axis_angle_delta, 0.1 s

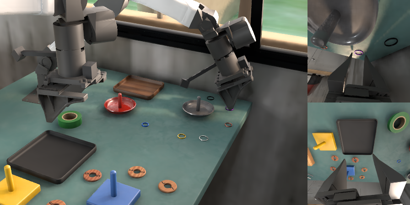R 276 -6 128, 4 -5 -100, -5 100 -5, 75. L 608 361 18, 50 6 -86, -10 99 1, 35. Camera 699 -675 563, -26 84 -48, 95 30 2

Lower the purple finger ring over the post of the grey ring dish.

left position: 0.1 0.0 -0.4; rotation: -0.06 0.99 0.12 0.1
